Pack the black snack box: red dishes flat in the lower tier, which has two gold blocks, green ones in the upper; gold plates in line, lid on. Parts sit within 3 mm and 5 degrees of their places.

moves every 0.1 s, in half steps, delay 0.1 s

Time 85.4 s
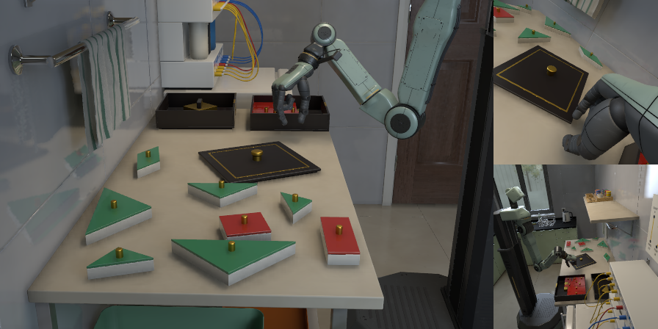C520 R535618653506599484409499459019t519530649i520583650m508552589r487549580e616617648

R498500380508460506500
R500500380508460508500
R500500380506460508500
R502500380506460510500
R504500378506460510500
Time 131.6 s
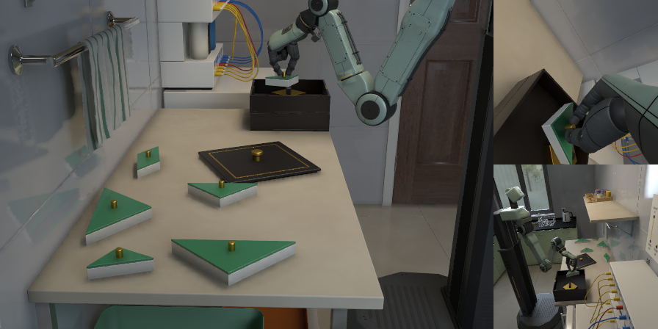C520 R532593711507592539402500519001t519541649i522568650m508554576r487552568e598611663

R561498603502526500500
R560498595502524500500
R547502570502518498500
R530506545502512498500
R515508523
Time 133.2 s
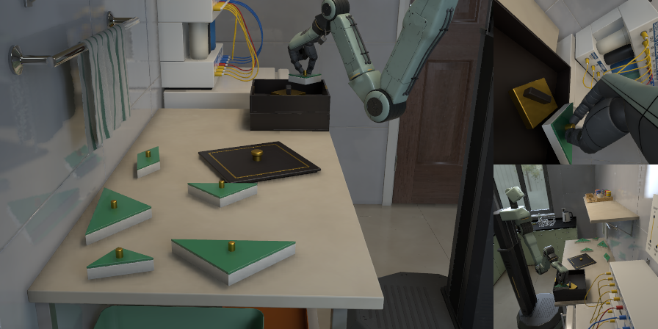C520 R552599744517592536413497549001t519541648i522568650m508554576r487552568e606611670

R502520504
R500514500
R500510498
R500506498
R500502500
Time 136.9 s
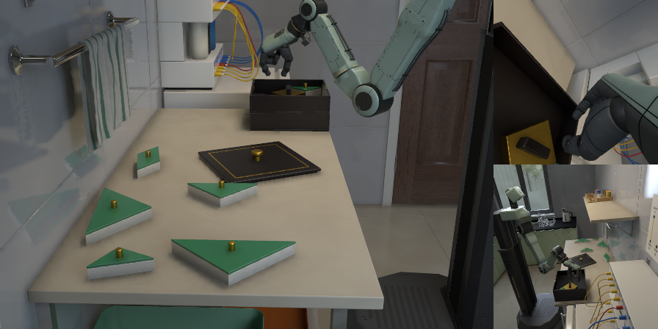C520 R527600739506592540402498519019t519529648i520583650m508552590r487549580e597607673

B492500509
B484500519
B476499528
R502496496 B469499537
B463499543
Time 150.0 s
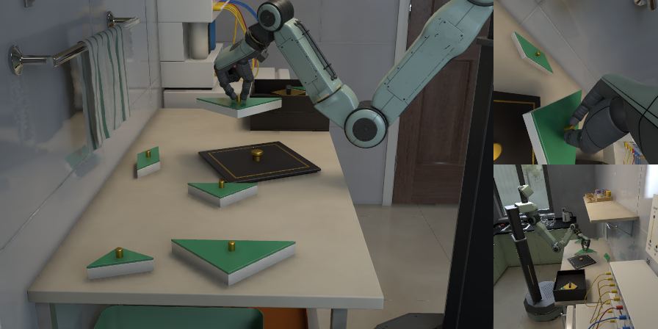C520 R497593629514592537407500536002t520539649i522566650m508554576r487551567e575601584

R559498601501548498500
R559496601503550500500t501510497i501492498
R559498601503550500500
R559498601501548498500
R560496602501548498500
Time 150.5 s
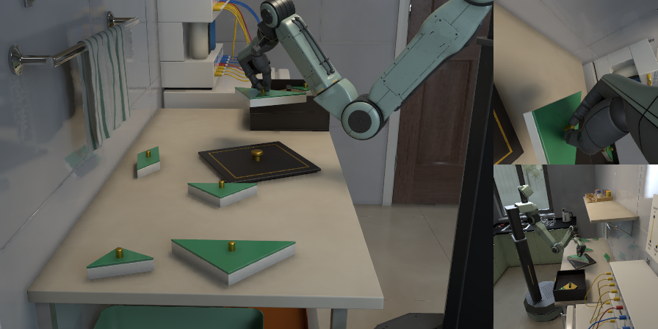C520 R515593656530592527433500574002t520539648i522566651m508554576r487551567e575599594

R560496602501548498500
R560498602503548500500
R560498602503548500500
R560496602501548498500
R562496603501548498500
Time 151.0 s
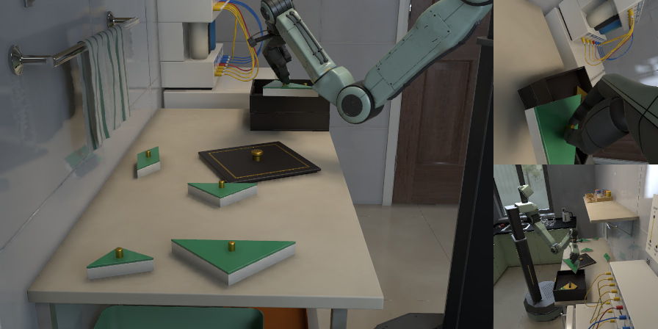C520 R532593683539592510473501596002t520540648i522567651m508554576r487551567e575593609

R562498603503548500500
R562498603503548500500
R560496596503544500500
R554496587503540500500
R541498564503530500500
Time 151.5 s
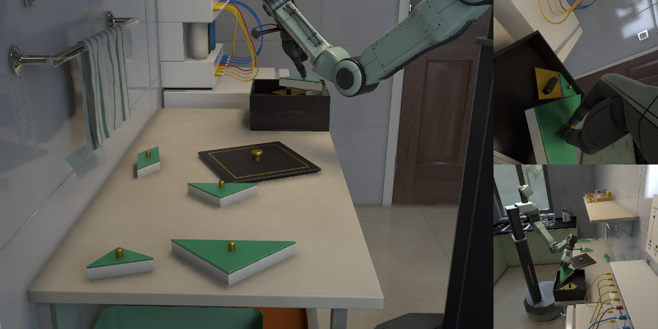C520 R549593710540591492518501598002t520540648i522567651m508554576r487551567e575579628

R526502542501518498500
R513506520500510500500
R505506506
hold
R500500500
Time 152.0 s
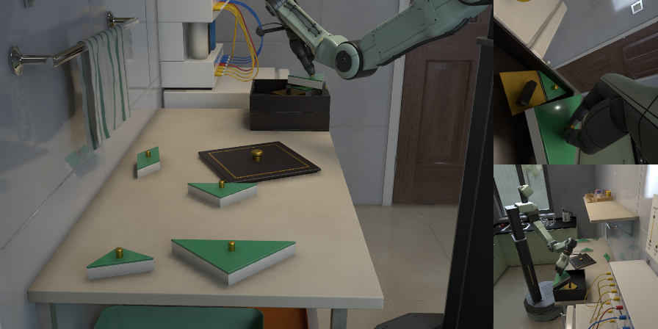C520 R555595720538591485535501594002t520540648i522567651m508554576r487551567e576572635

hold
hold
R500498500506494499500
R498500499508488499500
R500502497508488499500
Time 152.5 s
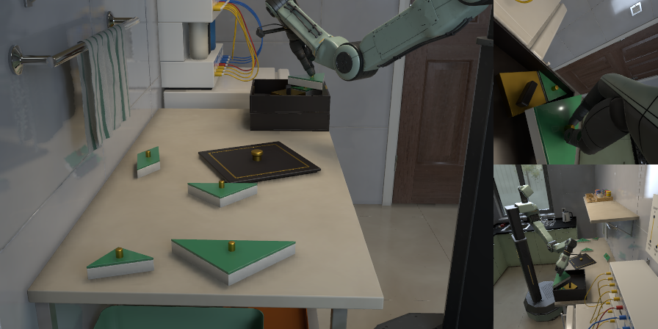C520 R555595720539591488533499594002t520540648i522567651m508554576r487551567e576573634

R500504497508488499500
R500510500
R501518498
R507524498
R512526497
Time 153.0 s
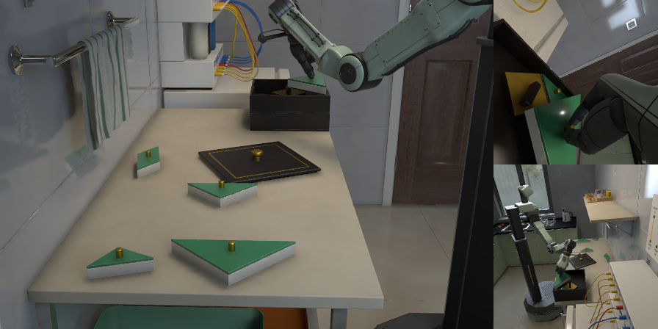C520 R555597721540592496525493597002t520540648i522567651m508554576r487551567e578579631

R510522497
R504516498
R501514498
R501512498
Rt500507498i502490496
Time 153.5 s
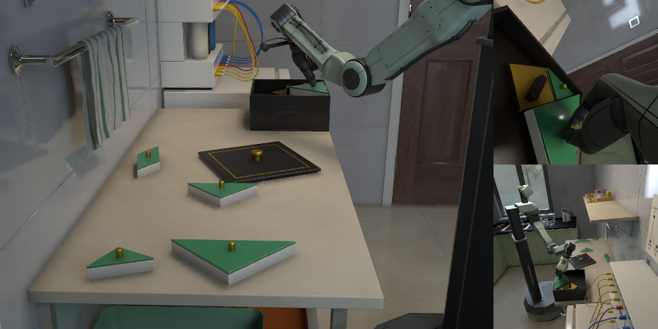C520 R557604720540592496525493597001t520540648i522567651m508554576r487551567e580582629

hold
hold
hold
R501500496503500502500
R499500494508500506500
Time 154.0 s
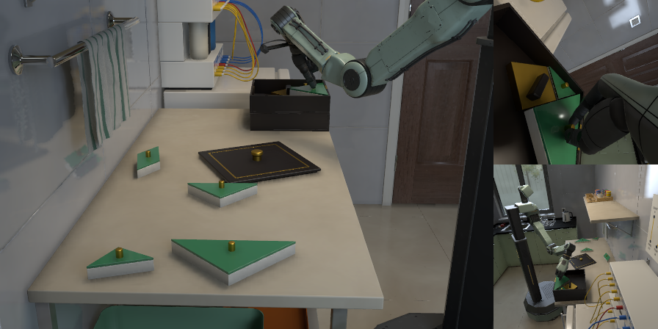C520 R557605720540592496525494597001t520540648i522567651m508554576r487551567e580582629

R501508496
R502516497
R501518498
R503518500
R504514498
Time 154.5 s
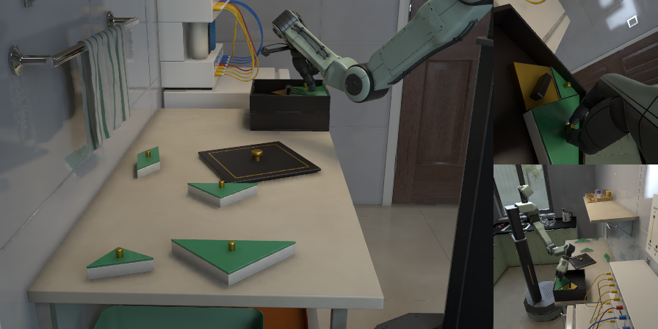C520 R557608720537593499525491596001t520541648i522568651m508554576r487551567e582585627

R504512498
hold
hold
hold
hold
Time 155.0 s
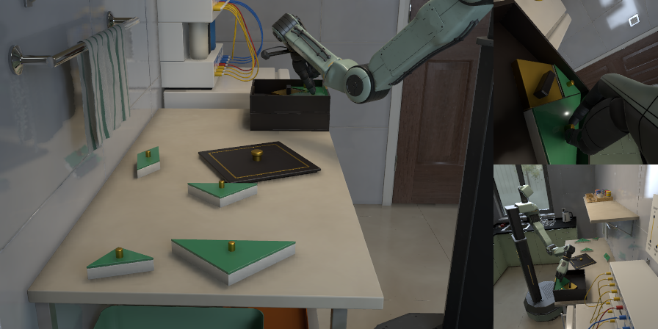C520 R557610720537593499525491596001t520540648i522567651m508554576r487551567e582586626

R503502500t501506498i501493498
R503504500t500502499i500498499
Rt500499500i500501500
R500500500
R500490500t500499500i500501500
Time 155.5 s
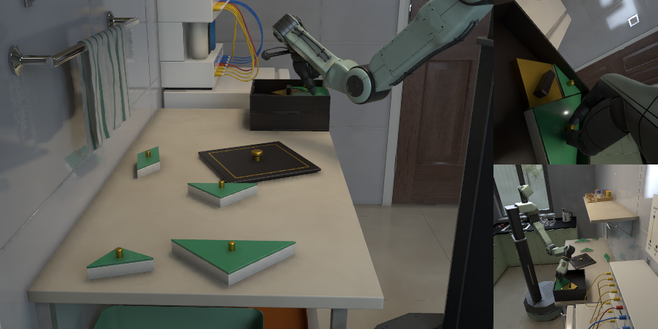C520 R557610720537593499525491596003t519539648i522568650m508554576r487551567e582586626

R498478496500498500500t500499500i500501500
R496466482502492501500t500497500i499503500
R492462464502484501500t500493501i499508500m500499503r500499504
R488476440499476502500t500490501i498512500m500497505r500497507
R481490423498468503500i498511500m500499508r500497508
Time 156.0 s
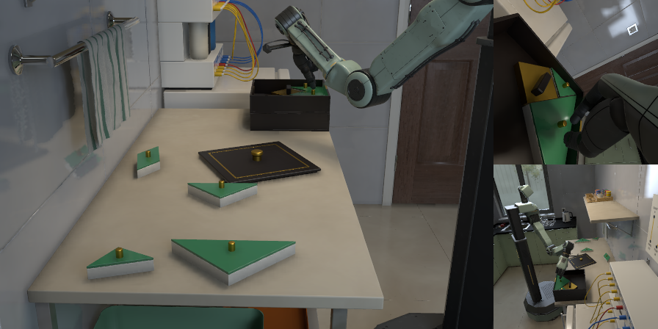C520 R556603715536593503517490598011t519534648i521573650m508553578r487550569e583588624

R478500410499462504500m500500505r500499507
R475500398498458503500t500499500m500500503r500500505
R475500388498454503500t500501500m500500503r500500504
R473502381496450505500t500502500
R472502375494448505500m500500503
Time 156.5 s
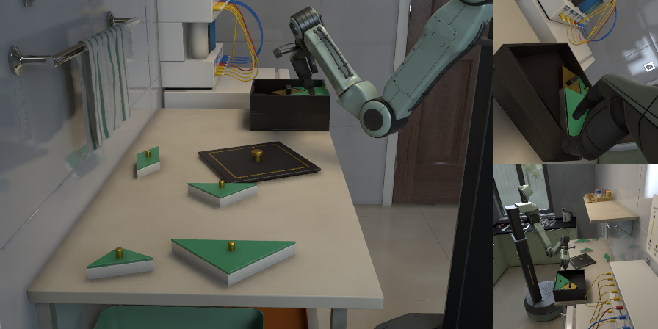C520 R549602688529594516477491597020t519528649i520583650m508552585r487548579e590603606

R471502374494446505500m499500503
R469502376495446504500
R471502374493446502500m500501502
R471500374490446503500
R469500376490446503500
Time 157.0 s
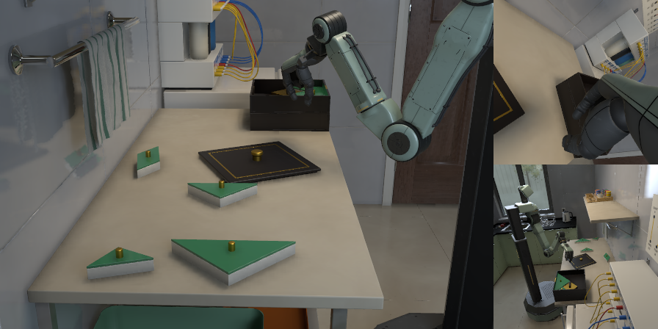C520 R540602653515596524432492573019t519530649i520583651m508552589r487548580e601612588

R469502376493446502500
R471502377492446501500
R471502377490446500500
R468500377490446500500
R469502376490444500500
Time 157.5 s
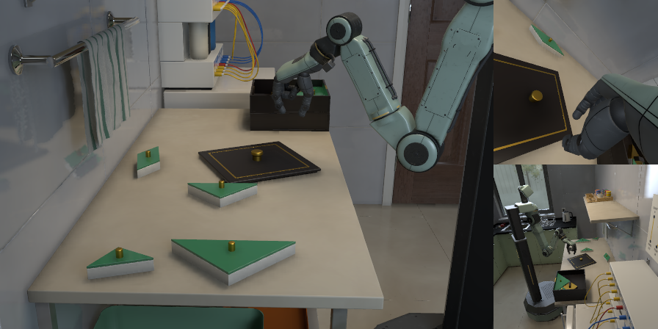C520 R532603619502597523405495530019t519530649i520583651m508552589r487548580e607615579

R469502376490444500500
R468500377491446498500
R468500377491446498500
R468500377491446498500
R468500377491446498500
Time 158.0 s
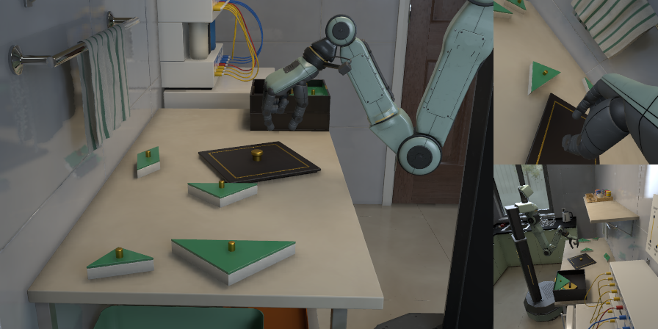C520 R523603585493598516402497479019t519530649i520583651m508552589r487548580e605615574

R468502377492444497500
R465500378494444495500
R465500378494446495500
R467500376492446494500
R467500376492446494500
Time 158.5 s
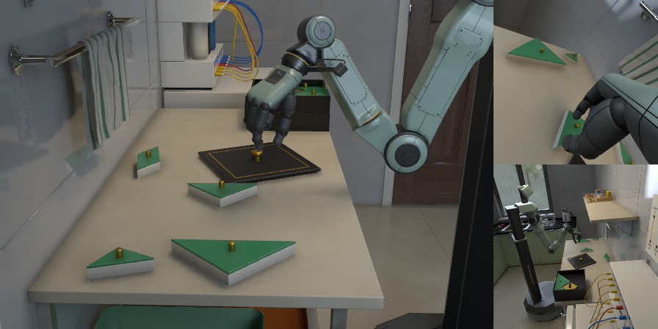C520 R515603554491599509422498437019t519530649i520583651m508552589r487548580e594612569

R467500376494446495500
R467500376496446495500
R467500376496446495500
R467500376496446495500
R467500382496448495500
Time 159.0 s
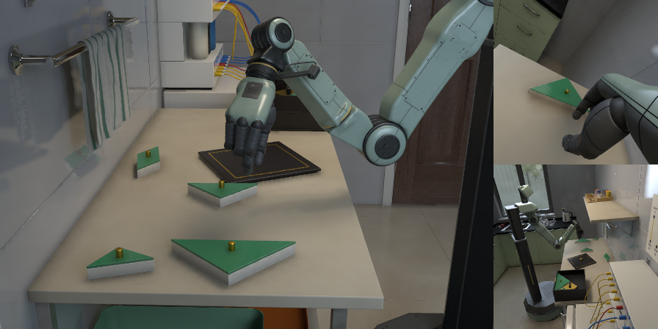C520 R506603520494600502464500407019t519530649i520583651m508552589r487548580e577604559

R470500388496452495500
R472504395498456496500
R473510404498458496500
R478526420500466497500
R485546441498476499500
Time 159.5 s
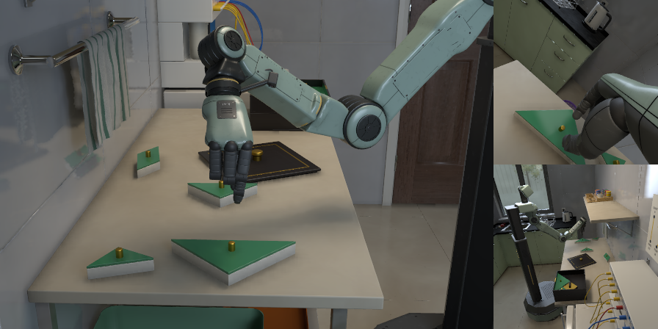C520 R497605488499600500512500401019t519530649i520583651m508552589r487548580e561589544

R491560463498486499500
R497564485
R498552496499498502500
R499534502
R500516500
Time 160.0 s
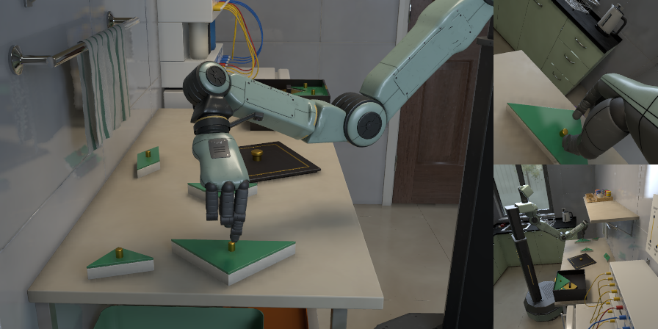C520 R495619481500600500522500403019t519530649i520583651m508552589r487548580e560586540

R500506500
hold
hold
R500500500t500501500i500497500
R499512502500502500500t500505500i501494500
R497524500t500506500i501493500
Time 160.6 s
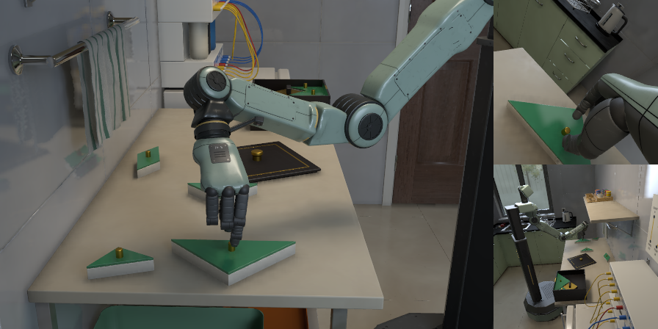C520 R495621481500600500522500402019t519530649i520582651m508552589r487548580e560587540

R500524500t500505500i501493500
R500518500t500505500i501493500
R500510500t500505500i501493500
R500504500t500505500i501493500
Rt500505500i501493500
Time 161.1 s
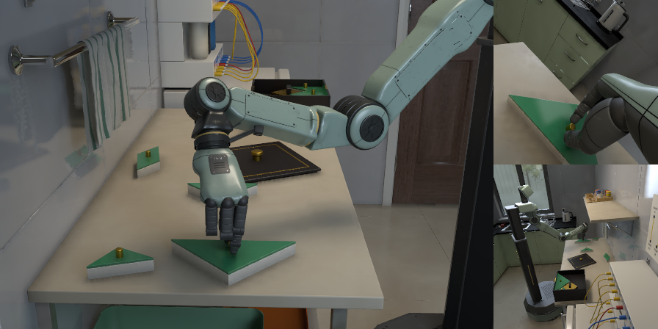C520 R495626481500600500521500402005t519538649i521571651m508553589r487548580e561588541

Rt500503500i500498500
Rt500504499i500495498
Rt501508497i501491496m500500497r500500497
Rt501510497i502489496m500500496r500500496
Rt501510497i502489497
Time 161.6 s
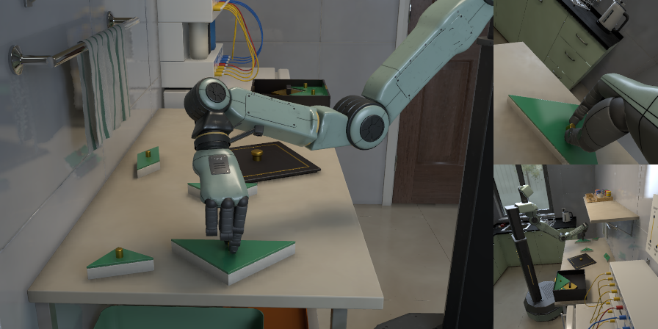C520 R495626481500600500521500402001t519540649i522568651m508553589r487548579e561588541

Rm500500496r500500496
Rm500500496
Rm500500496r500500497
Rm500500496r500501497
hold
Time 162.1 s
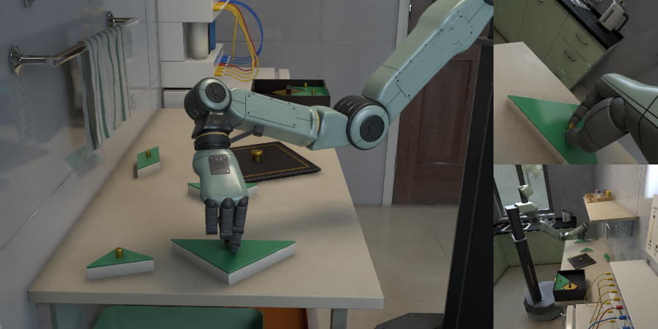C520 R495626481500600500521500402000t519540649i522567651m508553582r487548573e561588541

R500490500m500500497r500501497
R499476504500502500500m500500497r500501497
R495450516500506500500
R488424531498512499500m500501498r500502498
R481414561498522499500
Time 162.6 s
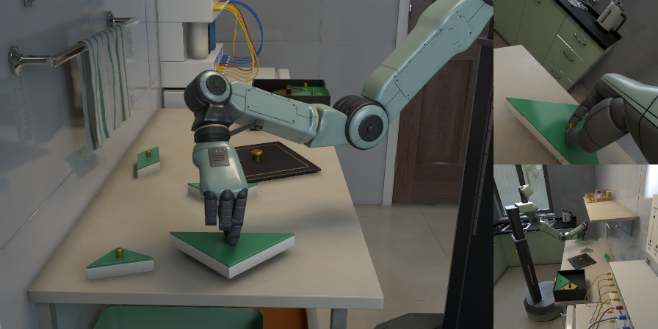C520 R495621483500600500519500402001t519540649i522567651m508553577r487550568e561588542

R472414589500532500500
R468416607500538500500
R468420617501544498500
R472438622501546498500
R475460622501546498500
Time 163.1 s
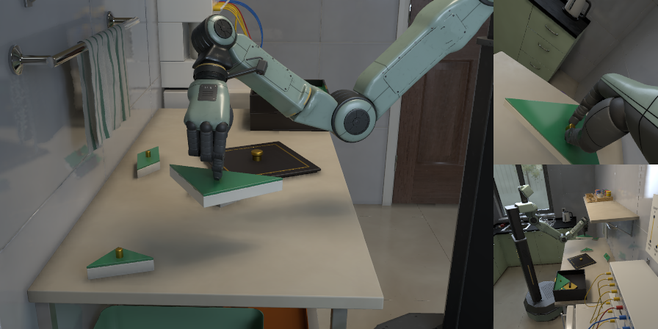C520 R488600504500600499492499400001t519541649i522567651m508554576r487552567e557587553

R478482624501546498500
R481494624503548500500
R485498622502548501500
R489498623500548500500
R493500624501546498500
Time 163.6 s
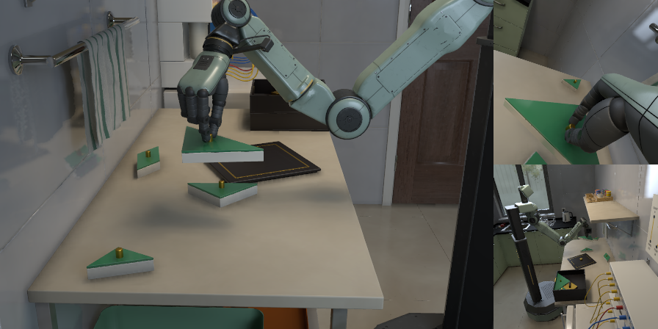C520 R482593542500600499445499417001t519541649i522567651m508554576r487552567e560591569

R495500622503546500500
R500500618503548500500
R505498618503548500500
R508498617502548501500
R511498620502548501500
